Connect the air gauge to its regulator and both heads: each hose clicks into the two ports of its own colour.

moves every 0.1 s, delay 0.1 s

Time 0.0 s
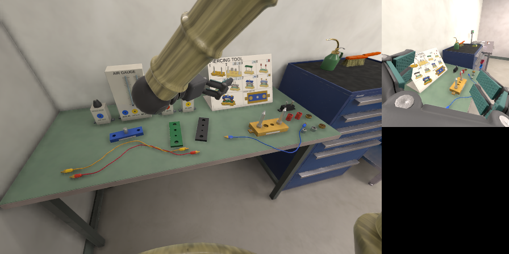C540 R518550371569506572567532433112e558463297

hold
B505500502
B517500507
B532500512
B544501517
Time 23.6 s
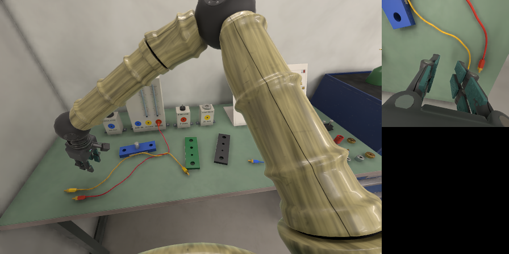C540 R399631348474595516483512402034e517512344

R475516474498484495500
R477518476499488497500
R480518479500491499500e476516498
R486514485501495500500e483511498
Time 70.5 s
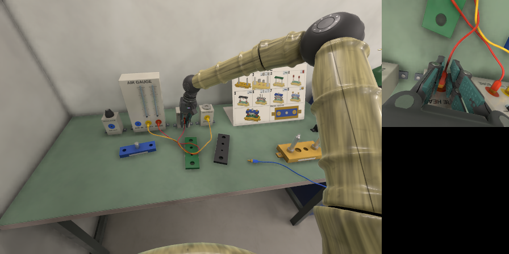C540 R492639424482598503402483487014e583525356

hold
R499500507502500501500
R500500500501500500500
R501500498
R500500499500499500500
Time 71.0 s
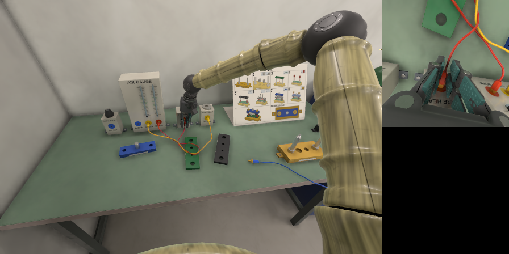C540 R493639423482598503402483487014e583524353

hold
R500500499
R500500499500500500519
hold
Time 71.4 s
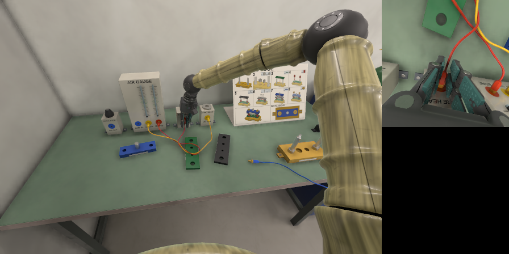C540 R493639423482598503402483487014e583524354

hold
hold
hold
hold
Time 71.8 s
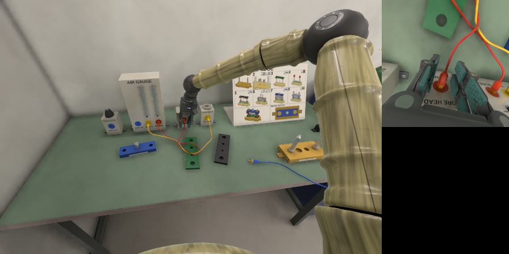C540 R493639423482598503402483487034e584524354

R500495495e505499498
R502489490
R509482481501498500500
R516478473502496500500
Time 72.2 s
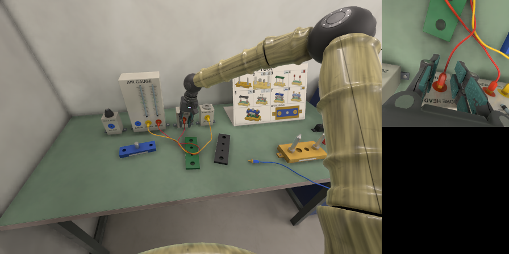C540 R494636420482598503402483486034e585523352

R523480471505493498500
R528486475509490496500e525476476
R527492480512489495500
R526497484513490494500
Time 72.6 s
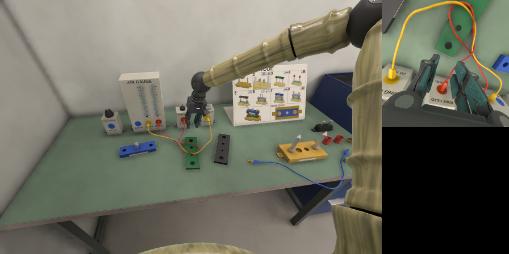C540 R504629408485598512404489473034e596512343

R525498485513490493500
R527498485512489492500e502474478
R532499483509487492500e511481479
R536500481506485492500e520488479
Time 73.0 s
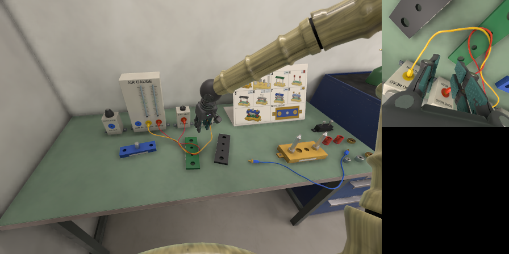C540 R517628402491595529410505457034e599500333

R539500480503484492500e527494479
R539500480501484492500e530498479
R539500480500484491500e531500479
R539500479500484491500e532501477
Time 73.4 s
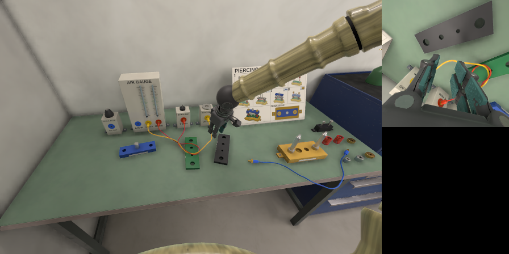C540 R536628392496595532427519434034e613497320

R539500479500484492500
R540500479499484492500
R539501479498484492500e530503475
R538503480498484492500e531506475
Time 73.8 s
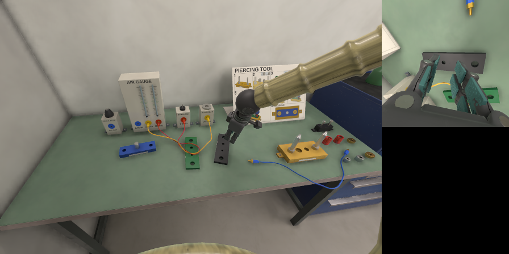C540 R551628383498595531445525420034e624497312

R537507480496484493500e531511477
R536509480493484495500e532515478
R536512481492484497500e533519478
R535516482493485498500e532522479
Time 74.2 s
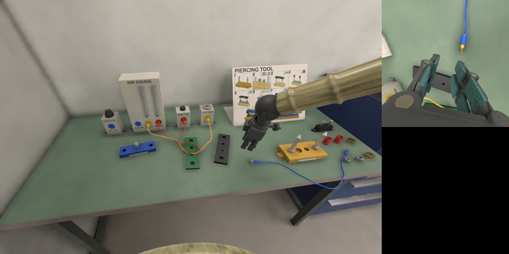C540 R567632374499597524469522408034e639502301

R531519483495488498500e528521482
R526519486498491498500e521517486
R518515490
R511509494500498499500
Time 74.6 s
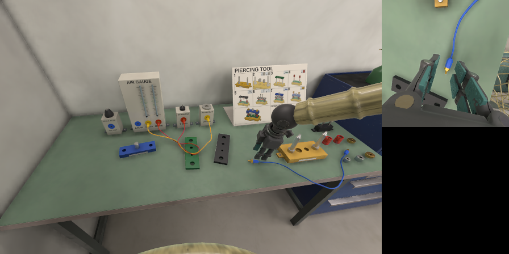C540 R580640367498598518486518403034e651512292

R504504497
hold
hold
R500499500
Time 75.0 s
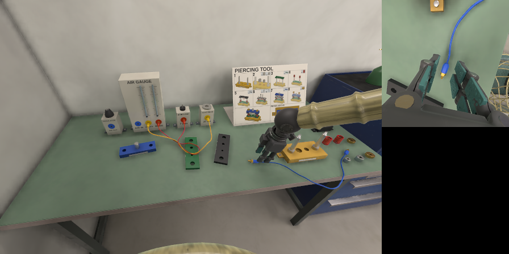C540 R582642366498598518487518403034e653513290

R500500500
R500503500498500500500
R500507501496501501500
R499512503493501502500
R500517503490500502500e499515519
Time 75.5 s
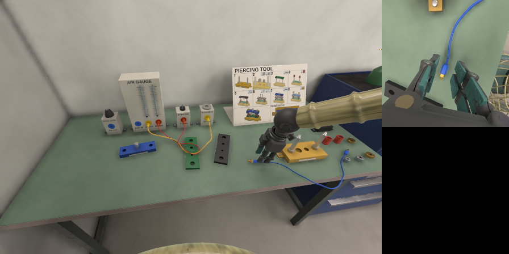C540 R582644367497599514486513402034e653515294

R500519502490500502500e499516519
R500518502493501502500e499513516
R500513501e498509511
R499508499499500500500e499504506
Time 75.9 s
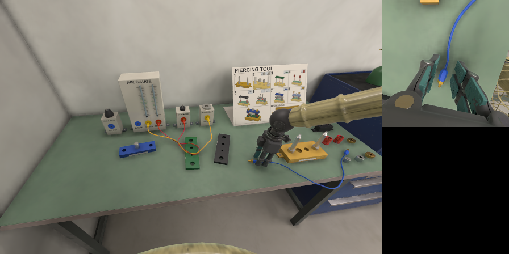C540 R582652368494600501485500401034e652520301

R499503499
hold
hold
R500502499500500500466
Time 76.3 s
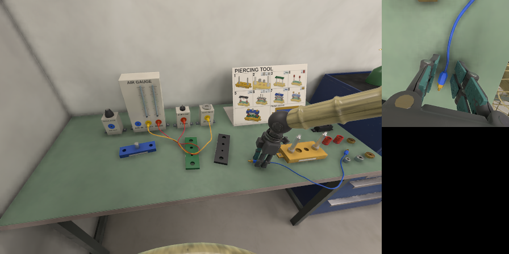C540 R582653368495600501485500401034e652520302

hold
hold
R499501500
hold
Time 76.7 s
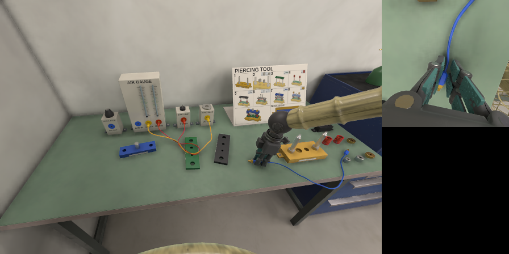C540 R582653368495600501485500401015e652520302

hold
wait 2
R498495499
R495487499
R490474497e500491490
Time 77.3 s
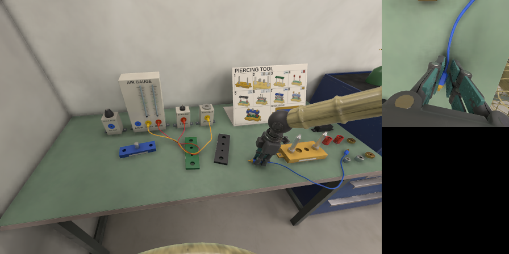C540 R582652367495600501485500401014e652520301

R484464495
R476460492501501500500
R468461490502503500500e485474493
R460469488505504499500e477470499
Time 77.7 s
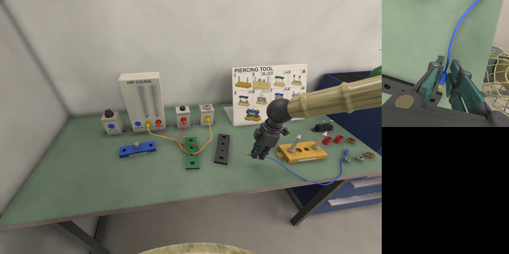C540 R571635364495600503483502402014e648510296

R455478487509505498500e467465505
R453487486512505498500e459462508
R453493486513506499500e453463512
R451496485509506502500e454472517
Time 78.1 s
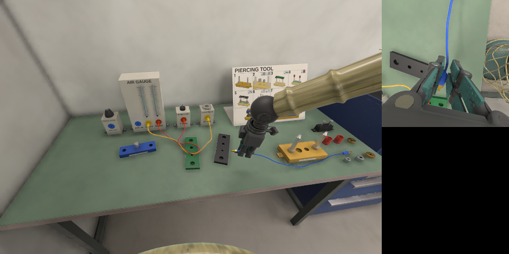C540 R552628359500598520475520405014e630493300

R449498484503506504500e459481520
R449499484499506505500e462488521
R449499484498506506500e463491521
R448498483498507506500e462492520
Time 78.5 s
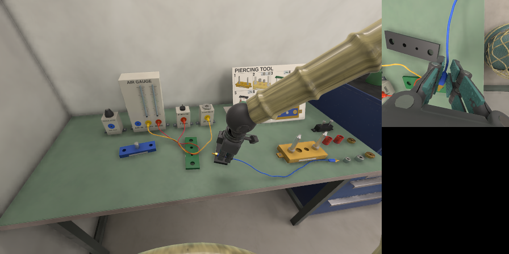C540 R532627353497597523467520408014e615487306

R447497484499507506500e460492518
R447496486499506506500e460492514
R448494487499506506500e460492511
R448490489499506506500e463492508
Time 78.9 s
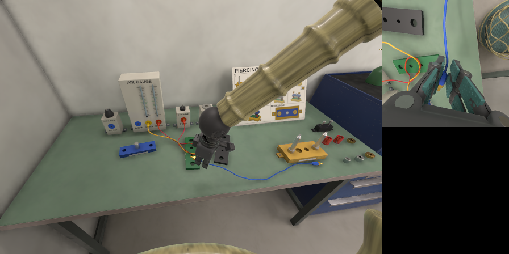C540 R509625346492597522456516412014e596482314

R448486491500506506500e465492504
R449483493499506506500e469493502
R449481495499506506500e472493501
R450478498499506506500e476495500
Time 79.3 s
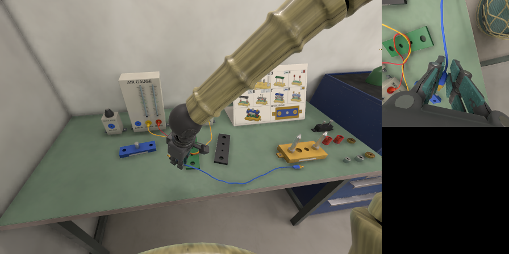C540 R484618342486596522446511417014e576477316

R451476499499506506500e478496500
R451474499498507506500e479497501
R452475499498507505500e479498501
R452475499498506505500e478499501
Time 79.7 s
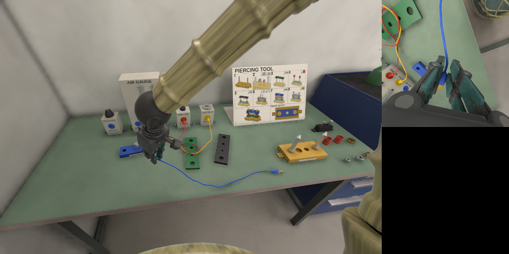C540 R463607341481596522437505423014e565475316

R452475499498506505500e477499501
R452475499498506504500e476499501
R452475499498506504500e474500501
R452475499498506504500e474500500
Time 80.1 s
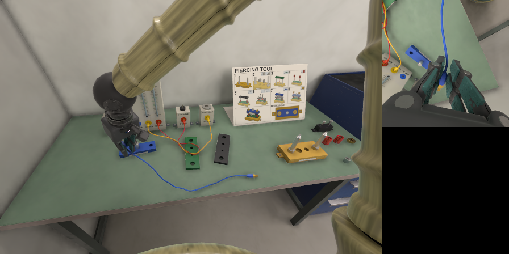C540 R442596340477595521430499429014e554475317

R452476498498506505500e473501500
R452476498498506504500e472501499
R452475498497506504500e471502498
R453476498497506504500e471502498
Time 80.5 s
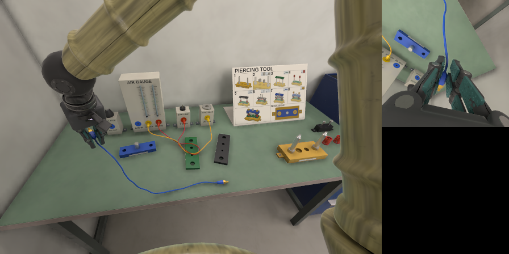C540 R423587340475595520424493435014e544475316

R453476498498506504500e470503497
R453475498498506504500e469503496
R452475498498506504500e468504495
R452476499498507503500e466505494
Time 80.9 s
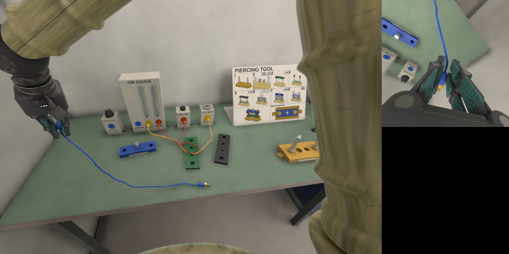C540 R400574339471594518418486444014e527477315

R453480502499507503500e465507494
R455490510499506503500
R461503520499506503500
R480521529499506503500
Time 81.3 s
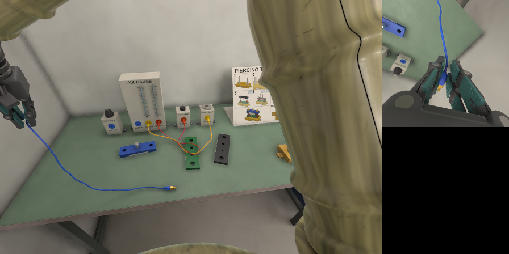C540 R382569342470594519414482452014e515480314

R500534533499507503500
R513540533499507502500e500513516
R517541532500507501500e501513517
R516542532500507501500
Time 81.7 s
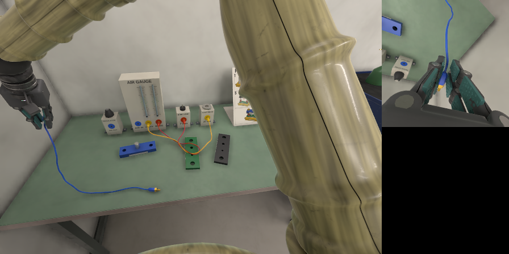C540 R382584355469593520410479461014e509487319

R515542532500507501500
R516541531500506500500
R517540531499507500500
R516540531496507498500e498524521
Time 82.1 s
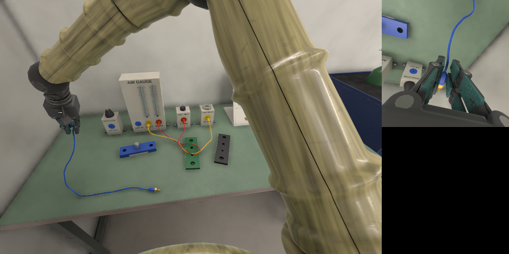C540 R390604371471593522407477472014e508495327

R515541530494506495500e498532527
R514541531494505495500e496534527
R512541531494505495500e496536526
R509541530496504497500e495536523
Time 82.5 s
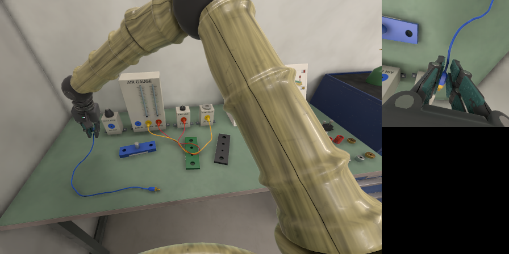C540 R395620383478596516404481481014e507506336

R507540530498503499500e494533519
R503535526e494529515
R501529521500501500500e494525512
R499519514e495518507
